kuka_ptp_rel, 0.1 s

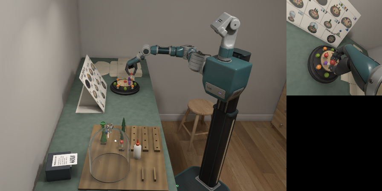R joints 104 135 -101 92 79 -52 2, 150 -712 150, 0 1 -100, 73 -69 0, 17, tips 15 30 124, 24 62 125, 7 62 125, -10 42 57, -22 41 52. Torso joints 713. Base. Camera 1236 729 965, -56 -67 -49, -78 62 6

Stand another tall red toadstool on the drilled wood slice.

PTP_REL {A1 0.82, A2 -0.25, A3 -1.44, A4 -1.87, A5 0.59, A6 1.06, A7 -2.00}
GRIP(2.4)
